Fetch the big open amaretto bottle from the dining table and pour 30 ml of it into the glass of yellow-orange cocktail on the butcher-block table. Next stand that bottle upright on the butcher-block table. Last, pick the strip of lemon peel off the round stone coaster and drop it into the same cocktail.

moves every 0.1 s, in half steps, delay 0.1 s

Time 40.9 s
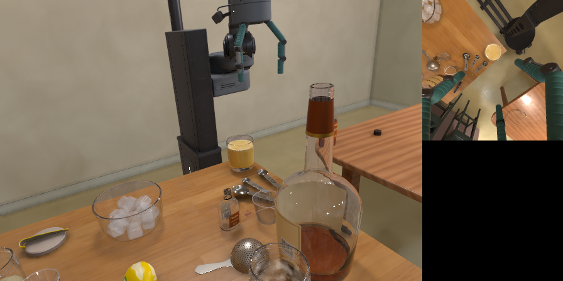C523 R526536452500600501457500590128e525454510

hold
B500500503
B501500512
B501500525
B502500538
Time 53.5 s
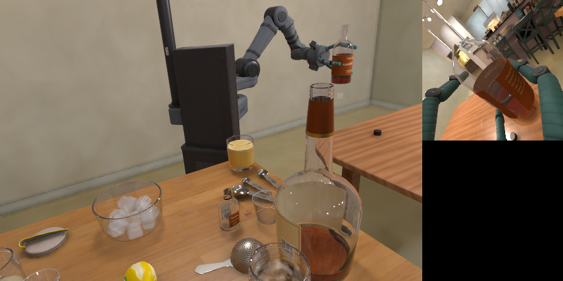C523 R650554579551511414414500449115e579501625

R501492502
R498496501498498501500
hold
hold
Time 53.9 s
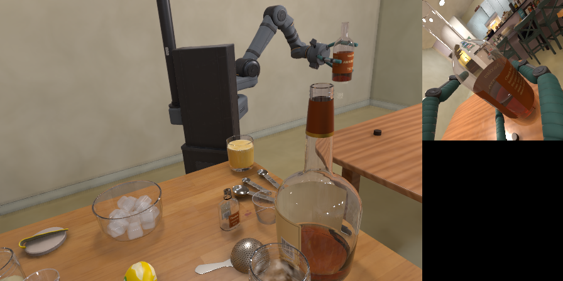C523 R650553579551510415414500448115e578500624

hold
hold
B499501499
B496504498
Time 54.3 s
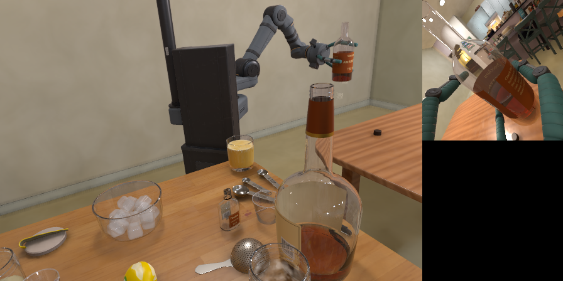C523 R650553579551510415414500448115e578500624

B491507497
R496496499 B486511496
B482515494
B478519493
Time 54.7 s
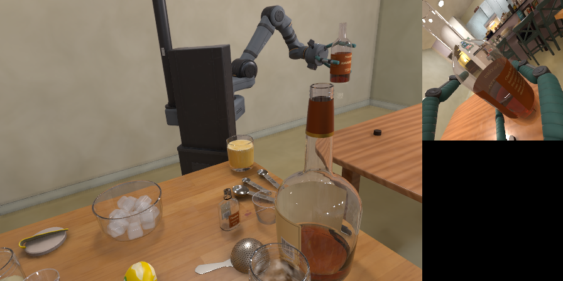C523 R646553575550511414414500450115e574500622

B474522491
B469525490
B465528488
B461530487
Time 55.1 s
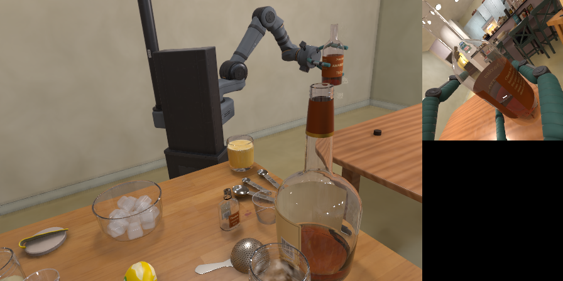C523 R631553564548510413412500452115e562500614

B457532486
B454535485
B451537484
B447537484
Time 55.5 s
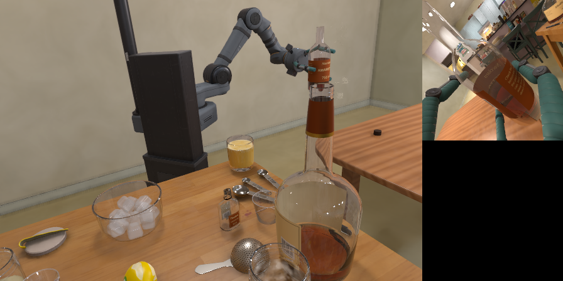C523 R613553549544510411411500455115e544500600

B445538483
B443539482
B442538482
B440538482
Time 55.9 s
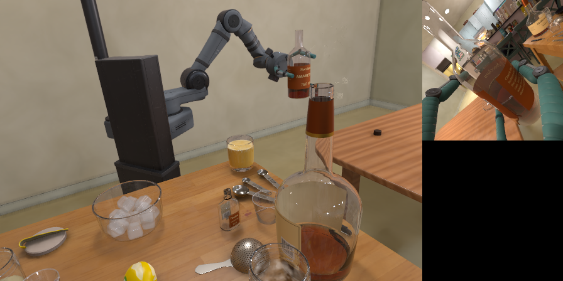C523 R586553528540510409408500460115e520500582

B438538481
B437538481
B438537481
B438535482
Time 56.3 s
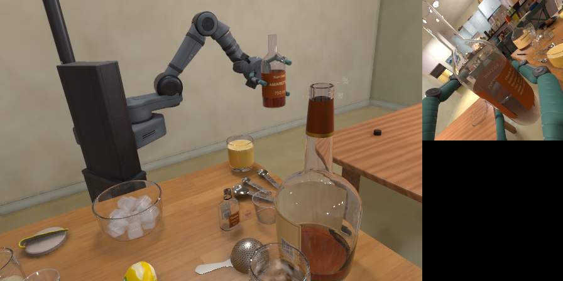C523 R557553506534510407406500465115e494500564

B439532482
B440531483
B442530483
B443528484
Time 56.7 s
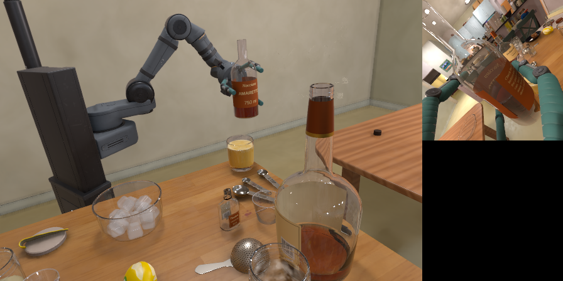C523 R525553481529511405404500471115e469500545

B445525485
B449524485
B453522486
B457518488
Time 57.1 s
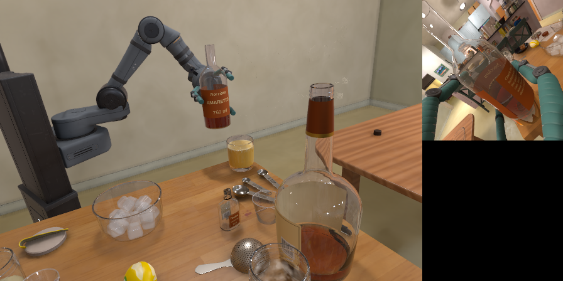C523 R500553463524511404403500476115e447500529

B461516489
B466514490
B471512492
B476510494
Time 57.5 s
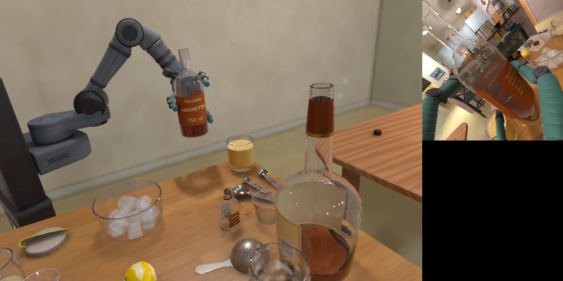C523 R483553450521510403402500479115e431500518

B481507495
B486505496
B491503497
hold
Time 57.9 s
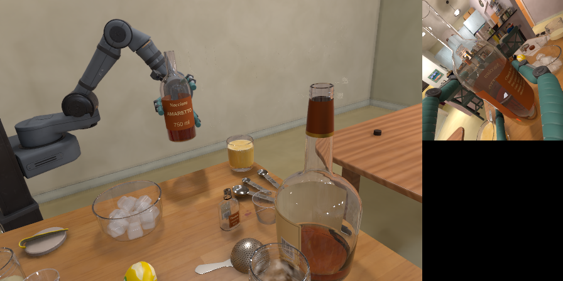C523 R475553445520511403402500480115e423500512

hold
hold
hold
hold
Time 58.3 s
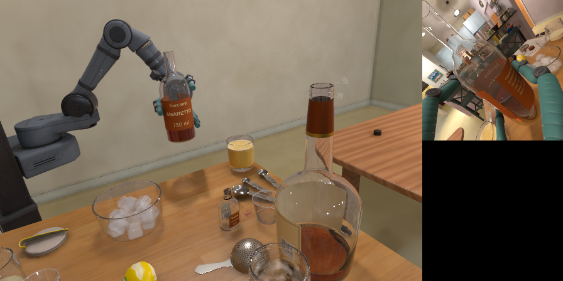C523 R475553445520510402402500480115e422500512

hold
hold
hold
R497502500498500507500
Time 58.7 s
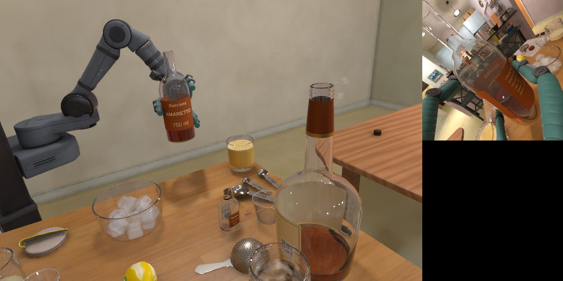C523 R475553444520510402402500480115e422500511

R497508500498500514500
R498514497497500522500
R498518497496500528500
R496522495494500532500
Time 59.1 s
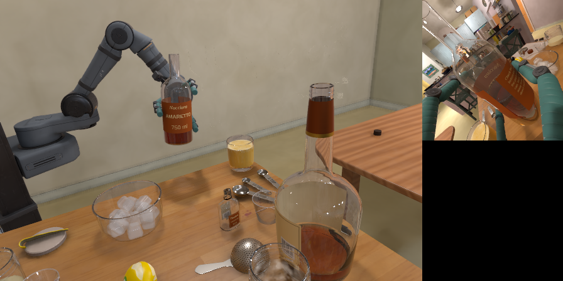C523 R475555444518511402402490480115e423501512

R496524495492500533500
R496526495492500533500
R496526495493500535500
R496524495493500535500
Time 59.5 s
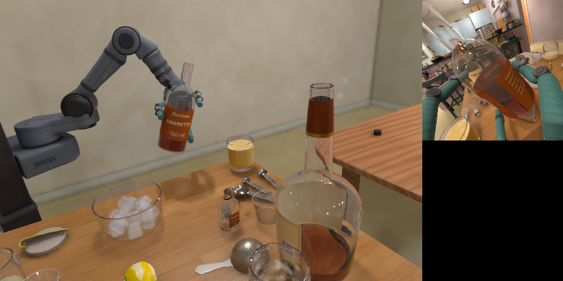C523 R474562443515510402409463482115e428506512

R496524495493500535500
R498522497493498535500
R496520498494498532500
R496518498494500532500
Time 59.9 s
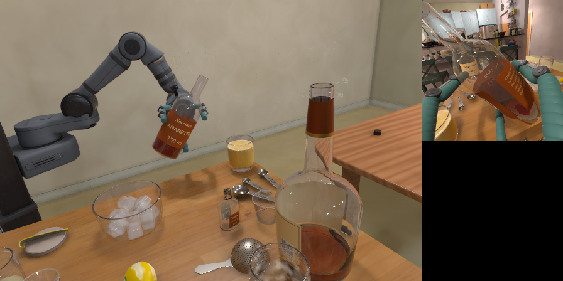C523 R474568442513508401422439484115e432511512

R497516500495500531500
R499514498496500528500
R497514500493500528500
R497510500493500528500
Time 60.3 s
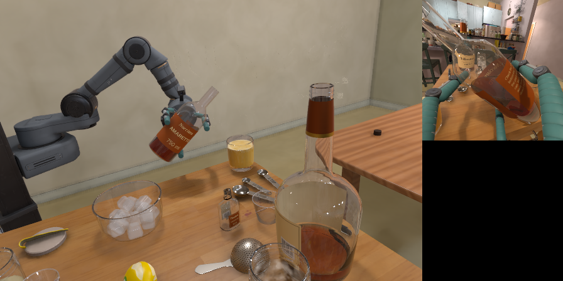C523 R474572441511507401438423487115e435515512

R500510503495500526500
R500508503496500525500
R498510501495500524500
R499508498495498524500
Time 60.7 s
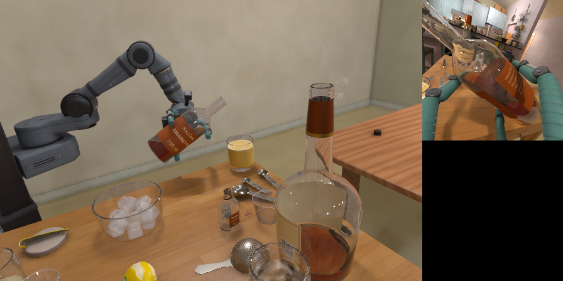C523 R474575441510505401454412491115e438519512

R499508498496498525500
R498508501495500526500
R498508501495500524500
R498506501496500518500
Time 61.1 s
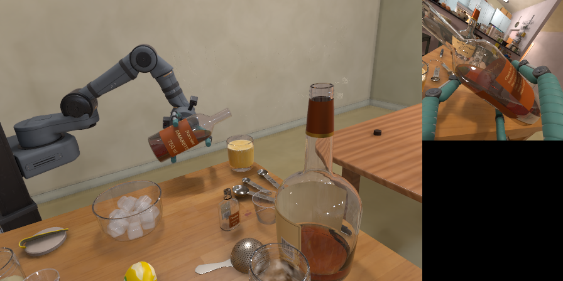C523 R474578441509504401469405494115e440522512

R498504501497500512500
hold
R500496500500500503500
hold
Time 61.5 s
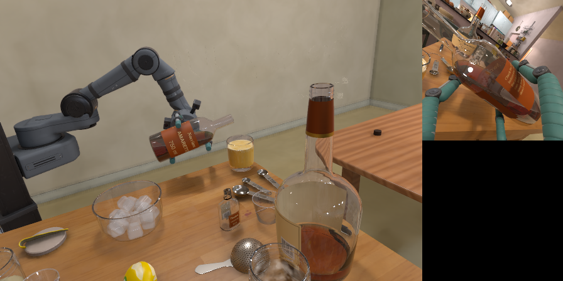C523 R474579441509502400479402496115e441524513

R497496500
hold
hold
hold
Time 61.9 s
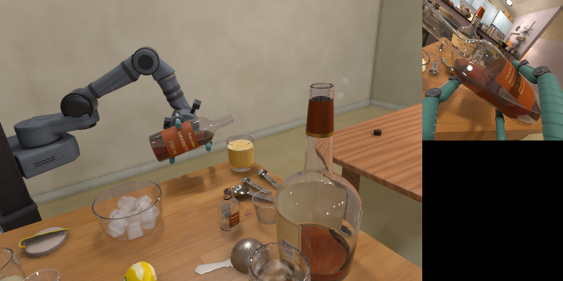C523 R474579441509502400479402496115e441524513

R497496502
hold
hold
hold
